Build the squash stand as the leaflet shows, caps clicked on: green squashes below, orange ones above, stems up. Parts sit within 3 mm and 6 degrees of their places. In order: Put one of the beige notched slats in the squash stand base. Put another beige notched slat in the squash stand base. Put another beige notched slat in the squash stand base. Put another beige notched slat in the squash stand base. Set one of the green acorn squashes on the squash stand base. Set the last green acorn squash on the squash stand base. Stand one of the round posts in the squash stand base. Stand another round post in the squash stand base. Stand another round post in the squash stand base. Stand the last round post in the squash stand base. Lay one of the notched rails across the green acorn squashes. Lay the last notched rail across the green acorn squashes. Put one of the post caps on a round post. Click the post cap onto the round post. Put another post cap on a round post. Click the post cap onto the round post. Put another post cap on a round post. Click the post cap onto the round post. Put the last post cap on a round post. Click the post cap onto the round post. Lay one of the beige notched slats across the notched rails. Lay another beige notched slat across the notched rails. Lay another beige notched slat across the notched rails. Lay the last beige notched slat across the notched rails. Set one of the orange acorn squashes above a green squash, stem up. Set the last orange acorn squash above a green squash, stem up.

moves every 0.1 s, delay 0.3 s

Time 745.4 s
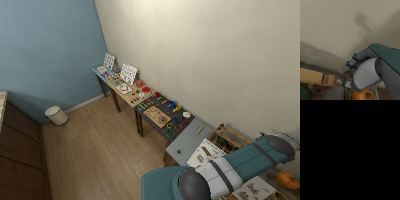C543 R720694325500600500595500531016t515531625i524559625m506564625e619602287

hold
R500502500501502501500
R500504501502504502500
R499506501502504502500
R499506500
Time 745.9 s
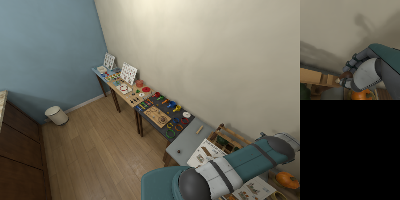C543 R721695324501600500595499530016t515531625i524559625m506564625e619602287

R500505500501501500500
R500504500
R500505500
R500505500
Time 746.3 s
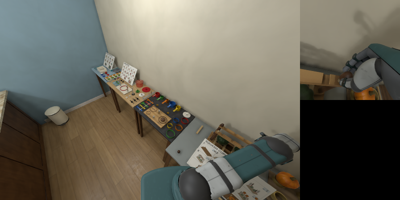C543 R721697324498600503596501526016t515531625i524559625m506564625e619604287

R500505500
R500505500
R499505500
hold
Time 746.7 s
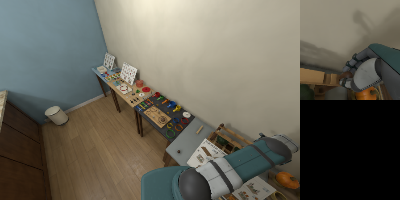C543 R721699324499600504597500526016t515531625i524559625m506564625e620606287

hold
hold
Rt499511497i499497499m500492497
Rt500503499i500499499m500498499
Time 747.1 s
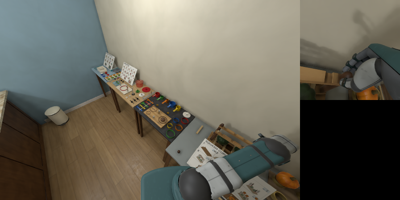C543 R721701324499600504597500526016t515531625i524559625m506564625e620607287

Rt500499500i500501500m500501500
Rt500497500i500504500m500503500
Rt500495500i500507500m500505500
Rt500493500i500510500m500508500
Rt500496500m500504500
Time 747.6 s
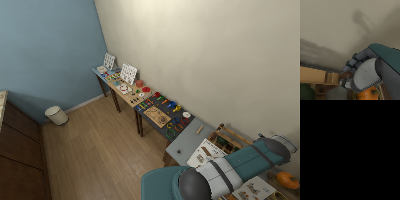C543 R721701324499600504597500526018t515529625i524560625m506565625e620607287

Ri500504501m500501500
R500499500
R500494499m500499500
R500489498i500499500
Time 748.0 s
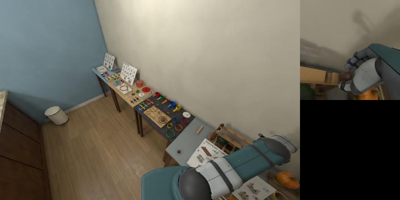C543 R721701324499600504597500526032t515523625i524569625m506572625e620607287

R499486497
R499487498
hold
R500498500
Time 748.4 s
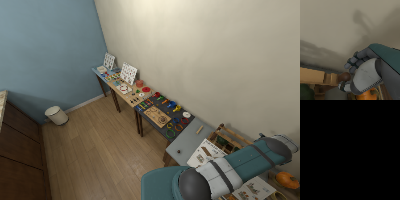C543 R721699324499600504597500526032t515523625i524570626m506570625e620605287

Rt500503500i500497500m500499500
Rt500507500i500493500m500495500
Rm500495500
Rt500506500i500493500m500495500
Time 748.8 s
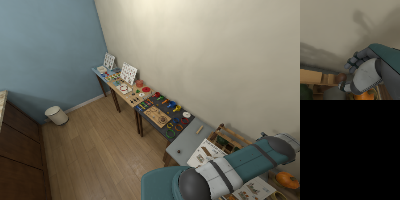C543 R720695323499600503597500526032t515523625i524570626m506570625e619602287

Rt500505500i500493500m500495500
Rt500506500i500493500m500495500
Rt500506500i500492500m500495500
Rt500506499i500492499m500495500
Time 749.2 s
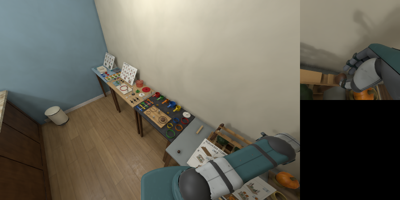C543 R720695323499600503597500526020t515530625i524563626m506565625e619602287

Rt500506500m500495500
Rt500505500m500495500
Rt500505500m500494500
R500501500m500494500
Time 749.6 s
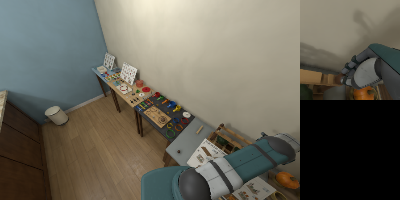C543 R720695323499600503597500526005t515536625i524554626m506559626e619602287

R500504500t500506498i499497499m500498499
R500506500t502516494i497492497m499495496
R499508499t503526488i496488495m499491494
R499509500t504532484i495485493m499487493
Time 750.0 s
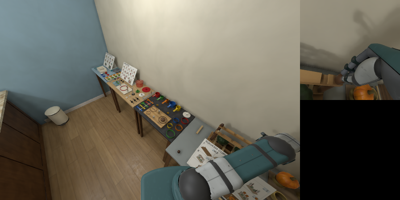C543 R720695323499600503597500526000t515541625i524551625m506553626e619602287

R499510500t504527486m499489494
R499510500500500501500t503520490i496488495m500492496
Rt501507497i496494498m501497499
Rt501504499i496497499m502501501
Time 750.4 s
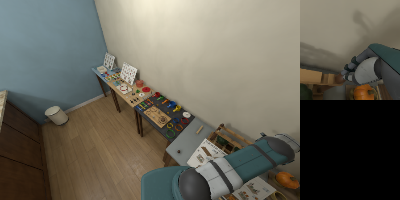C543 R721696323499600504597500526000t515547623i525550625m505551624e620603287

Rt500499501i497496499m501503502
Rt499495502i498496499m501506503
Rt500495502
hold
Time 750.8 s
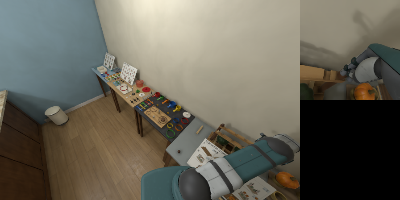C543 R721697323499600504597500526000t516555620i525549625m505545621e620604287

R501508500
R501510500
R501511500
hold
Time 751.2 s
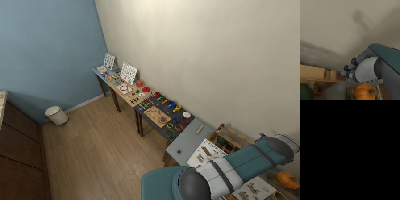C543 R721697323499600504597500526000t516554621i525549625m505543620e620604287

hold
hold
R501502501t500495502i499498499m501509505
R502495500t499490503i499502500m501511505
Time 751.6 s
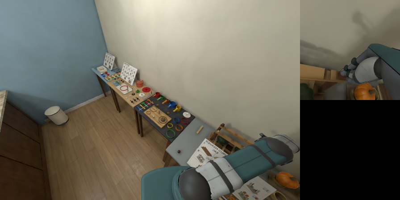C543 R721698324499600504597500526000t516553621i525549625m505543620e621605287

R502495500t500481503i500513500m501517504
Rt500476503i499516500m501523506
Rt500476504i500516500
R500500499t499473506
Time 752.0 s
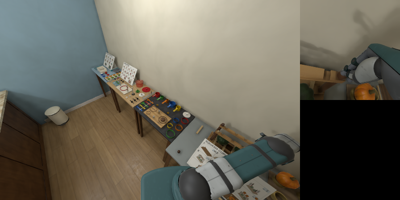C543 R720697323499600503597500526000t516553621i525550626m505543619e619604287

Ri499506500m500508502
hold
Rm500502500
hold
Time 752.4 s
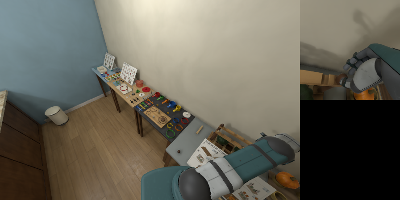C543 R720696323498600503597501526022t516529624i525566626m506565625e619603287

hold
Rt500497500i500503500m500503500
R500504501
R501509501
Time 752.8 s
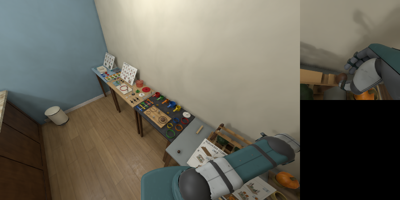C543 R720696323499600503597501526027t515526624i524568625m506568625e619603287

R501513501
R501513501
R500508501
hold
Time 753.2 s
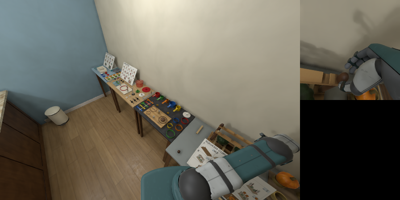C543 R721699323498600503597501526033t515523624i524571625m506571625e620605287

hold
Rt500505500i500495500m500495500
hold
Rt500505500i500495500m500495500
Rt500504500i500495500m500495500
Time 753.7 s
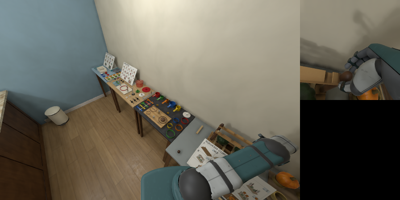C543 R721701324498600504597501526033t515523624i524571625m506571625e620608287

Rt500504500i500495500m500495500
Rt500499500i500495500m500499500
Ri500495500
Ri500495500
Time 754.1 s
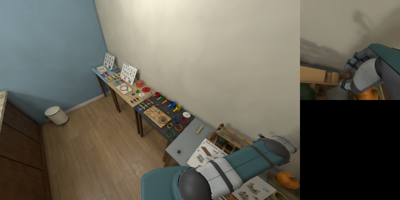C543 R721701324498600504597501526022t515528624i524565625m506565626e620608287

Rt500503499i500499499m500498499
Rt500508499i500499499m500496499
hold
R500499500t501508499i499498500
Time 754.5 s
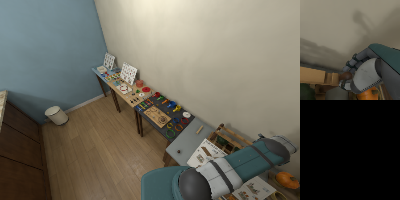C543 R721701324498600504597501526021t515527625i524560626m506564626e620608287

R500497500t501508498i499497499m500495498
R500496500
R500496500t500509498i499495499m500493498
hold
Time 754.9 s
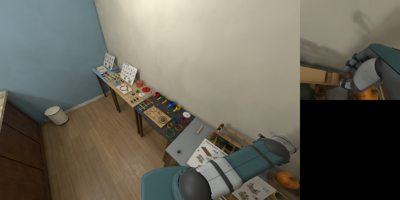C543 R721701324498600504597501526018t515529625i524560625m506564626e620608287

hold
hold
hold
hold
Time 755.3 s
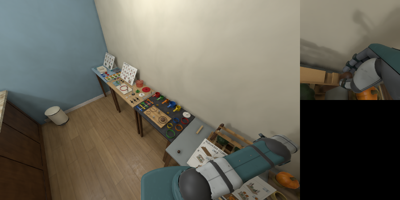C543 R721700324498600504597501526017t516529625i523559626m507563626e620607287

R500502500
R500503500
R500503500t500507498i500498499m500496498
Rt500503500i500499500m500499500
Rt500499500i500501500m500501500
Rt500497500i500503500m500503500
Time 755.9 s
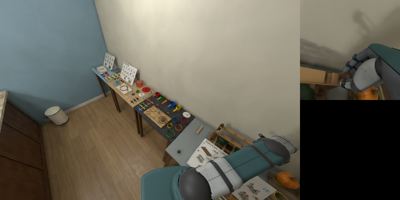C543 R721701324498600504597501526017t515529625i523559626m507563626e620608287

Rt500495500i500505500m500505500
Rt500488499i501516499m500512499
Rt500493500i500513500m500509500
hold
Rm500501500
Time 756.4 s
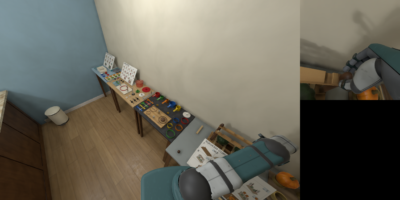C543 R721701324498600504597501526023t515526625i524562626m507566626e620608287

Rt500501500
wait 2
R500494500
R500489499
R499484499
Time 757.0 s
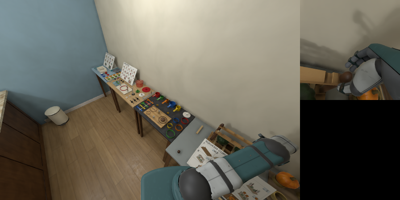C543 R721701324498600504597501526041t515519625i524574626m507575626e620608287

R498482500
R493481500500499500500
R483485499499498500500
R468492499499497499500
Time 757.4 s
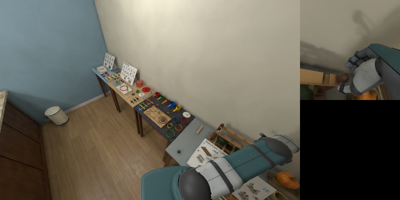C543 R721698324499600504597500526040t515519625i524574626m507575626e620605287

R455500499499495498500
R447502501498494499500
R444501503498494499500t500499500
R444498505498494500500
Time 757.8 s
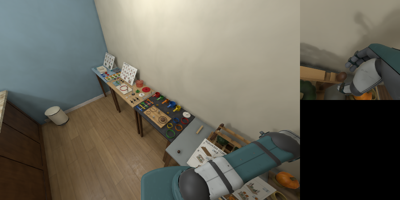C543 R714691323500600503596500528040t515519625i524574626m507575626e616592287

R444496507498493500500
R444494510499493501500
R445493512499493501500i500501500m500501500
R445492513499493501500
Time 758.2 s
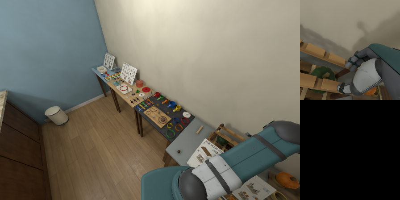C543 R691692324502600501593498536041t515519625i524574626m507575626e608576288

R445492513499492502500
R446492515499492502500
R446491516499491502500t500499500
R446492517499491502500
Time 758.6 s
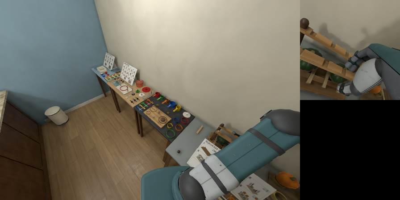C543 R668689328502600500589498546042t515519625i524575626m507575626e598564290

R445494518499490502500i500501500
R445497518499490502500
R445499519500489501500
R445504518500489501500
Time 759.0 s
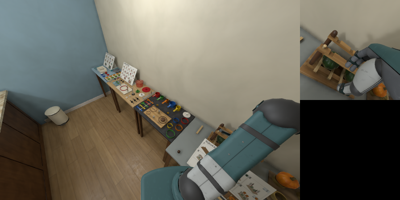C543 R648685333501600498583500555042t515518625i524575626m507576626e587556292

R446509517500489502500
R447516515500489502500
R448523512500489501500
R452530508500490501500
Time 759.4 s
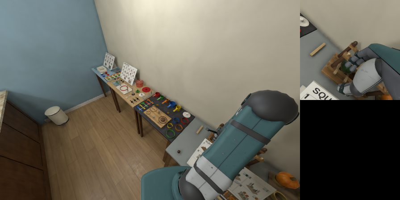C543 R623685341500600498573501569043t515518625i524576626m507576626e577551295

R456536504501491501500
R459541501501492501500
R462544499501493501500
R465546497501493500500
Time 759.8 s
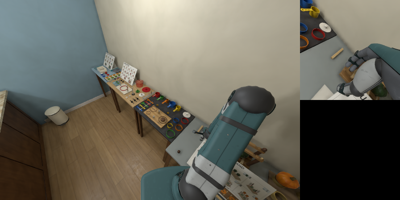C543 R604692345500600497562502578043t515518625i524576626m507576626e574555304

R468547496501493500500
R469548495501493500500
R471548495501493500500
R473548494501494500500
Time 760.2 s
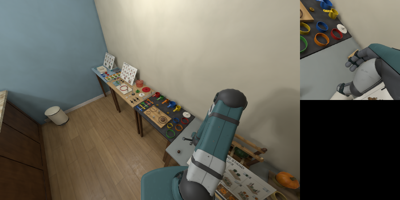C543 R587712344499600498552502585043t515518625i524576626m507576626e576570320

R475547494501494500500
R481539495501495500500
R488528497501497500500
R494515499
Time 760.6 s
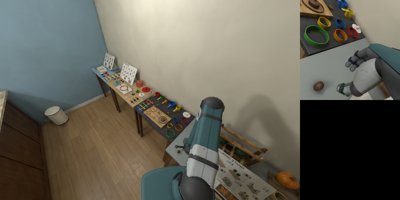C543 R576730342500600499544501590043t515518625i524576626m507576626e575594334

hold
hold
hold
R500506500
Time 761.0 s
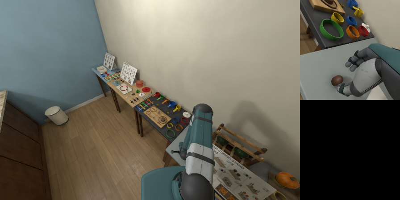C543 R569745340500600500539500592043t515518625i524576626m507576626e573609339

R500511500
R500514499
R500515500
R500515500
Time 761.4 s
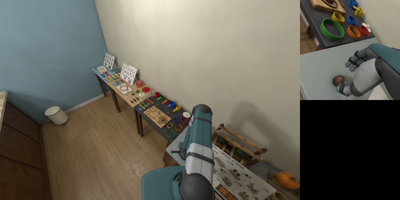C543 R569747341500600500539500592043t515518625i524576626m507576626e573610339

R500512500
R500507500
hold
hold
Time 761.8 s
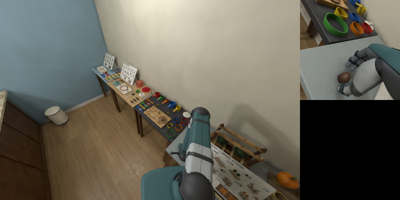C543 R569753340500600500539500592043t515518625i524576626m507576626e573616340

Rt500506500i500495500m500494500
hold
Rt500506500i500495500m500494500
Rt500505500i500494500m500494500
Rt500505500i500494500m500494500
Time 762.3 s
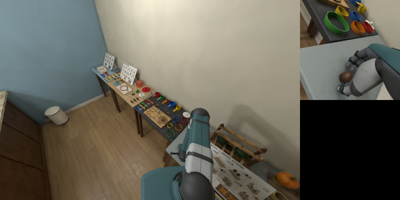C543 R569754340500600500539500592041t515519625i524575626m507574626e573618340

Rt500505500i500494500m500494500
Rt500506500i500494500m500494500
Rt500503500i500494500m500499500
Rt500500499i500494500m500499499
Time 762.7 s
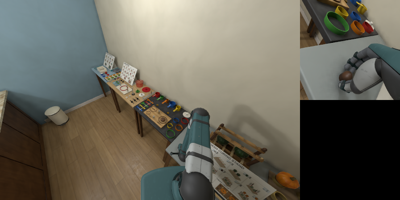C543 R569754340500600500539500592026t515526625i524568626m507566626e573618340

Ri500494500
Rt500509498i500497499m499494498
Rt501515497i499497498m499493498
Rt501516496
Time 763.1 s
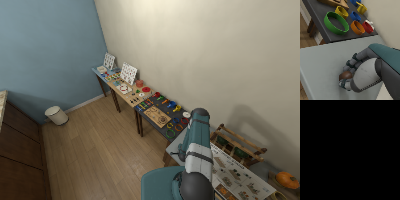C543 R569754341500600500539500592020t515528625i524561626m507564626e573618340

Ri499496498m500493497
Rm500492497
Rt500512497
hold
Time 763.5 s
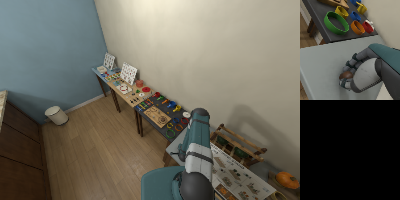C543 R569754340500600500539500592017t516530625i524560625m506563626e573618340

R500499500
R500494500
R501488500
R506478503500501499500
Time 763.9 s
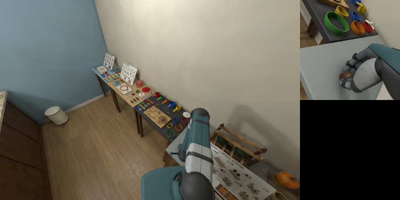C543 R569754340500600500539500592017t516530624i524560625m506563626e573618340

R513470506500502499500
R524465512499504499500
R533464517499506500500
R538463519500507500500
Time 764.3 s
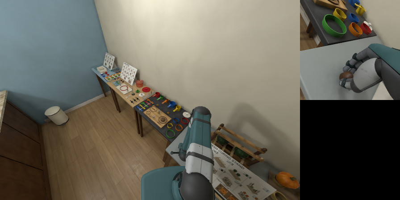C543 R570749341500600500539500592017t516530625i524560625m506563626e573613339

R539463519500507499500
R540463519500506499500
R541464518501506499500
R542467517501506499500
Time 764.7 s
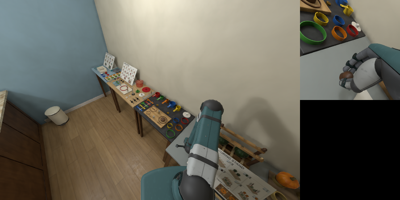C543 R582734347501600500546500589017t516530625i524560625m506563626e578594333

R545469515501507499500
R548472512501507499500
R551474509501508498500
R553478506502508498500
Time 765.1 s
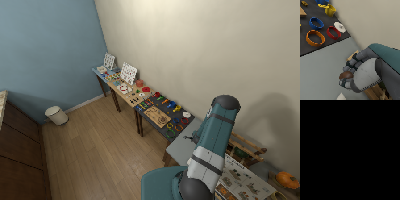C543 R599719355502600500554499584017t516530625i524560625m506563626e582579323

R554481503502509498500
R555483501501509499500t500513496
R555482501500508500500
R551479505499507501500
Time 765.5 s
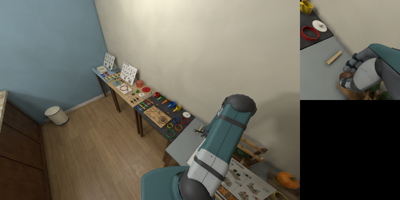C543 R617709359504600501562497578017t516530625i524560625m506563626e586572315

R546477509499506502500
R535482510499505503500
R523489509499503503500t499512497
R512495505
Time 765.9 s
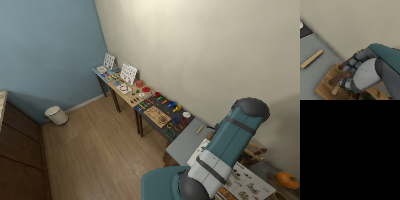C543 R642700361504600502572496569017t516530624i524560625m506563626e591571309

R504499501
hold
hold
R500501500500500500500
